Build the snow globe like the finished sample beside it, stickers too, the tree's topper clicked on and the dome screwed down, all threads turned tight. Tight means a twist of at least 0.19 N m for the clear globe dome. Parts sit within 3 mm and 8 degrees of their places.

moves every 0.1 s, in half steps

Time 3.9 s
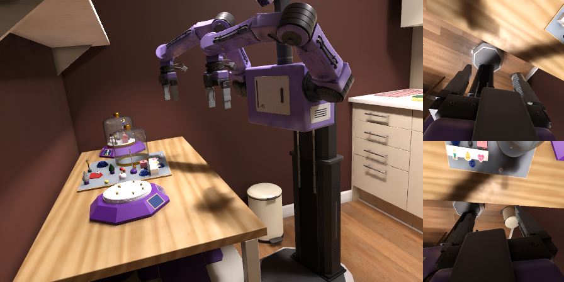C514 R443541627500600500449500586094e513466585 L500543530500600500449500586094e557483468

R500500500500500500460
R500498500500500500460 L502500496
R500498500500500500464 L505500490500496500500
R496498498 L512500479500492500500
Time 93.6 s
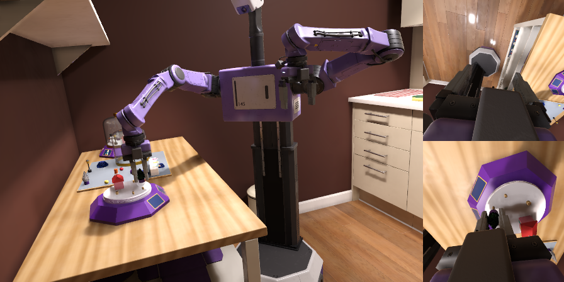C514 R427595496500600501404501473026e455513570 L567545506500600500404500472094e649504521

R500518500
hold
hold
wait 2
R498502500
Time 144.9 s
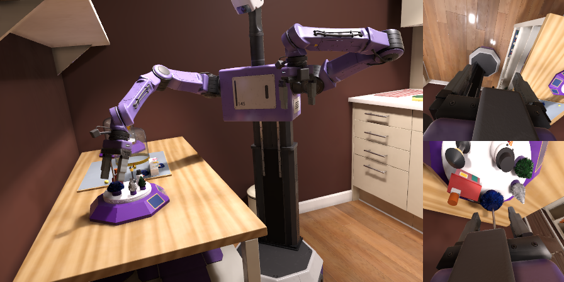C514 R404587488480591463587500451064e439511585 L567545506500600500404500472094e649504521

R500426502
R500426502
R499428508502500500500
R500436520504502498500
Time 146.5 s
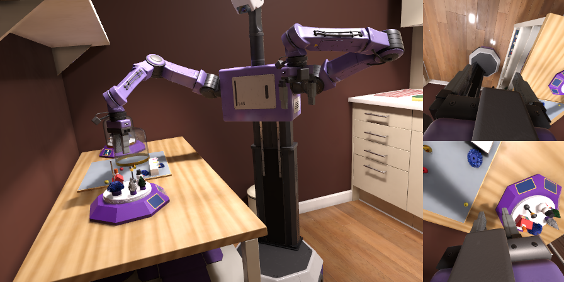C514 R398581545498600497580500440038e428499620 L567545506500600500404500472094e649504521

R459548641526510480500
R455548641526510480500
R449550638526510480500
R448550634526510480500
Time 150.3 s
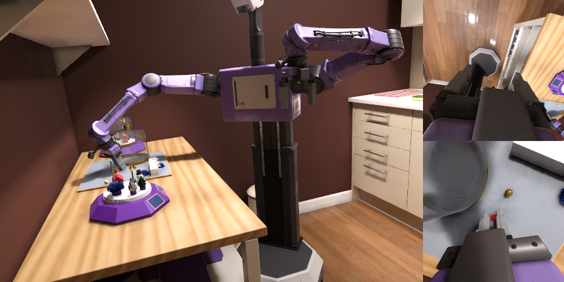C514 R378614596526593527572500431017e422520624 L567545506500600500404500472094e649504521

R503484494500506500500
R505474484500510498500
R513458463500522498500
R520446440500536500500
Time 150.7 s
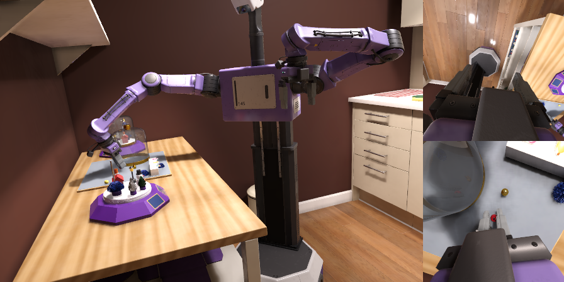C514 R378610594528593525568500427017e422518624 L567545506500600500404500472094e649504521

R528438414500554500500
R532434394500566500500
R535432381500574500500
R538432373500578500500
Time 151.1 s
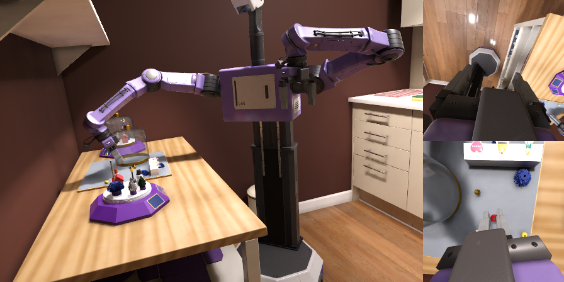C514 R383600579534593515541500409017e423514619 L567545506500600500404500472094e649504521

R538434369498582498500
R538436367498582498500
R536438365498584498500
R536440365500584500500e519472466
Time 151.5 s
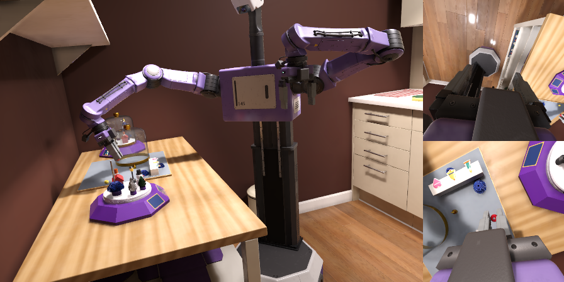C514 R389590557537593498496500400017e426509612 L567545506500600500404500472094e649504521

R534442365500584500500
R534444367500584500500
R532444366498584500500
R532444366498584500500
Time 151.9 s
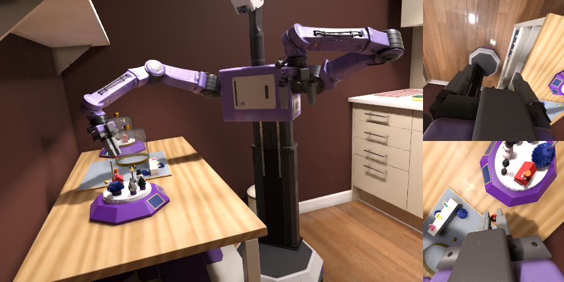C514 R394581538533593484456500410017e430504605 L567545506500600500404500472094e649504521

R532446366498584500500
R530446366498584500500
R530448368498584500500
R530450370498582500500
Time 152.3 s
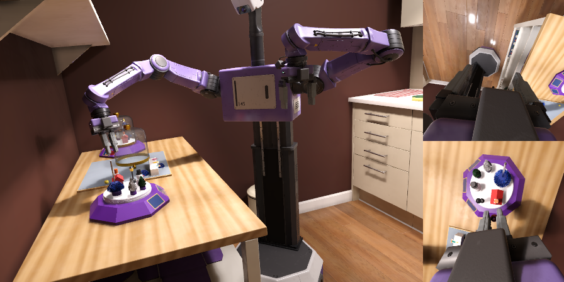C514 R399573516522593470420500440017e437499596 L567545506500600500404500472094e649504521

R527456376500580500500
R527464384500574500500
R523480404498562500500
R517498425498548500500
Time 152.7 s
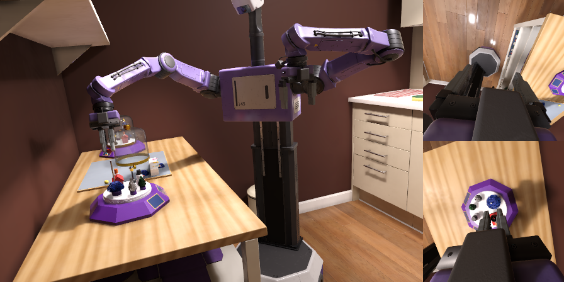C514 R404566495506593464401500484017e446500583 L567545506500600500404500472094e649504521

R510512453498532500500
R504520474500518500500
R501518488
R500512496
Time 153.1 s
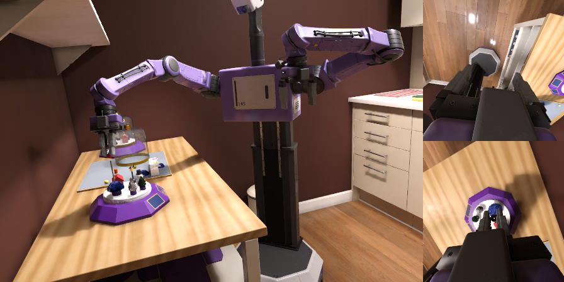C514 R405568488501593463400500498017e449503579 L567545506500600500404500472094e649504521

hold
hold
hold
R502502502
R502506502
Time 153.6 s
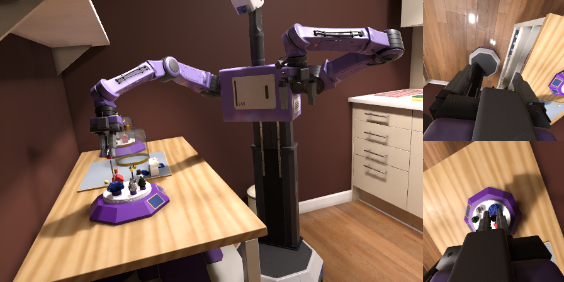C514 R405569488501593463400500498017e449503578 L567545506500600500404500472094e649504521

R502508502
R502510502
R502512500
R500512500
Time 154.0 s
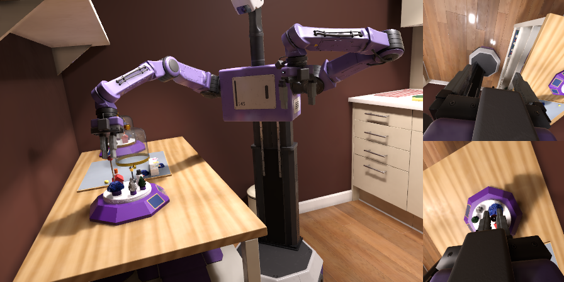C514 R405570488501593463400500498017e449503579 L567545506500600500404500472094e649504521

R500512500
R500512500
R500510500
hold
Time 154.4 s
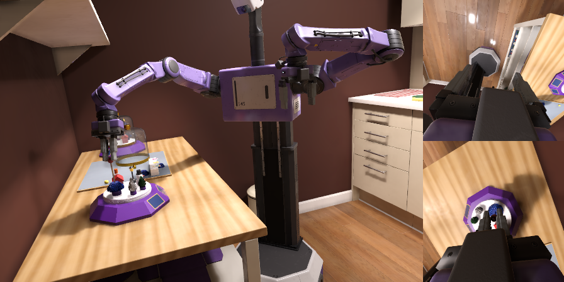C514 R405572488501593463400500498017e449504578 L567545506500600500404500472094e649504521

hold
R500506500
R500512500
R500528500
R500544500
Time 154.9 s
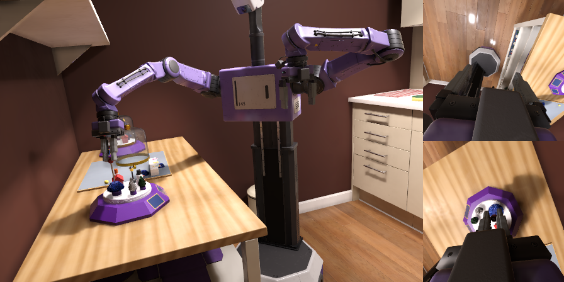C514 R406572488501592462400500498017e449504578 L567545507500600500404500472094e649504521

R498566502
R496572498
R498564500
R502554500
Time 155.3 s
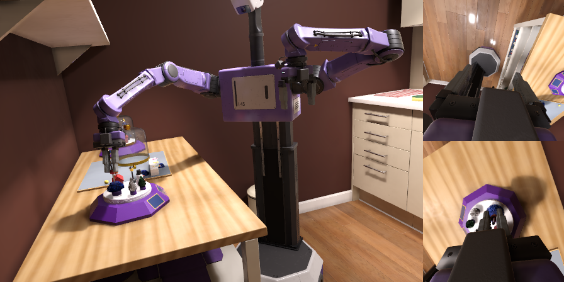C514 R405583488501593463400500498017e448509577 L567546506500600500404500472094e649504521

R502542502
R500532500
R500522500
hold
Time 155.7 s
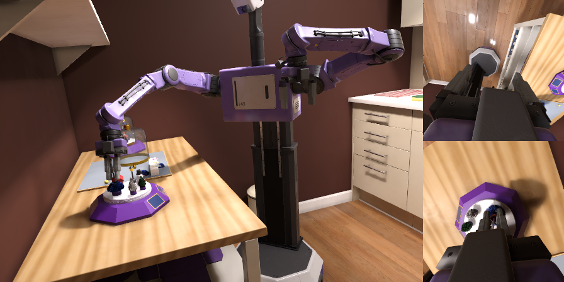C514 R405589488501593463400500498017e448512576 L567545506500600500404500472094e649504521

R500504500
hold
hold
hold
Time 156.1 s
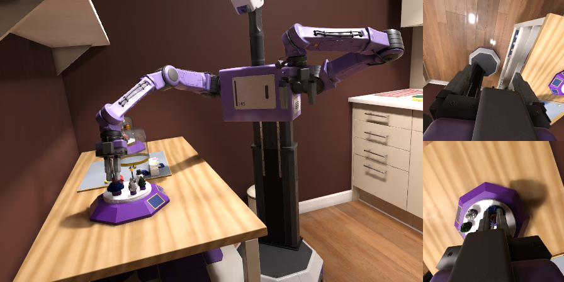C514 R405590488501593463400500498017e448512576 L567545506500600500404500472094e649504521

R500502500500500500510
hold
hold
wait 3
R500496500
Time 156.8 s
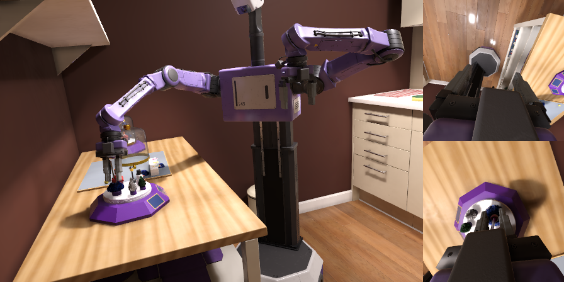C514 R405590488501593463400500498027e448512576 L567545506500600500404500472094e649504521

R500492500
R500482500
R500472500
R500456500
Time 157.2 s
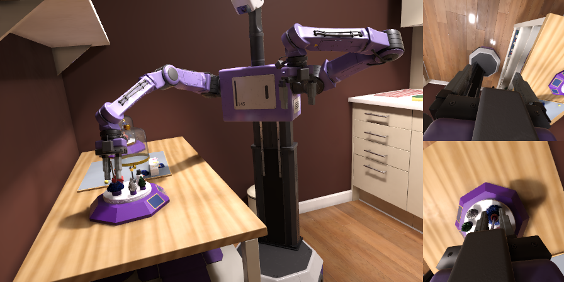C514 R405588488501593463400500498027e448511576 L567545506500600500404500472094e649504521

R500442500500500500536
R502434502500502500500
R501430506
R500438520504508500500
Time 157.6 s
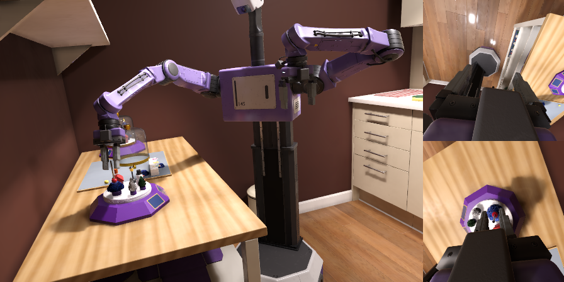C514 R405578489500593463400500499027e449506578 L567545506500600500404500472094e649504521

R499450536510516499500
R500472566518530498500
R501494595526542496500
R503516623535554493500
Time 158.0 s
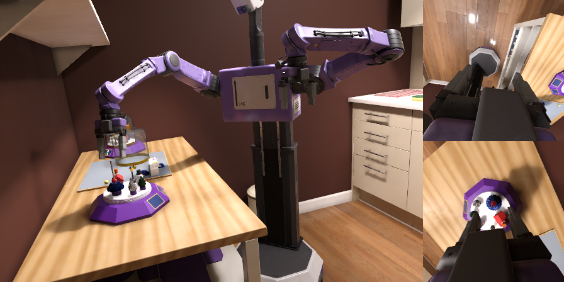C514 R406572497497595470401500512063e451496581 L567545506500600500404500472094e649504521

R503532643539562491500
R504542653541566486500
R506548655540568482500
R508550653538568477500
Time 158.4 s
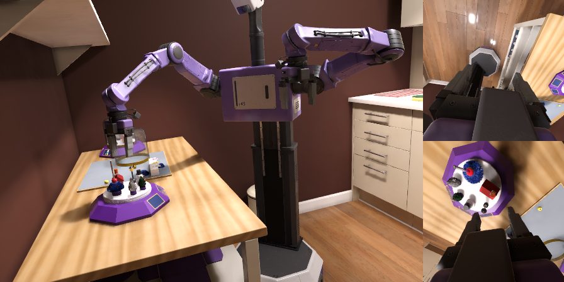C514 R406577517496599490409501542063e455488585 L567545506500600500404500472094e649504521

R510552652536568475500
R513556650535568471500
R515558648531566469500
R515560644527564466500
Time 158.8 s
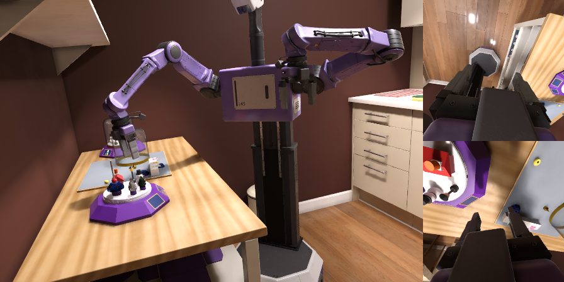C514 R408586544512599509435501576063e452487588 L567545506500600500404500472094e649504521

R516560636523562466500
R515560620519556468500e453526528
R513558600514548473500
R510550571510534479500
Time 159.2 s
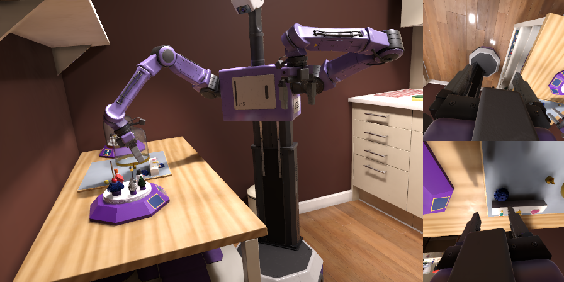C514 R410596565533593513463501593063e445490593 L567545506500600500404500472094e649504521

R508540547507524487500
R504528526
hold
R502508504
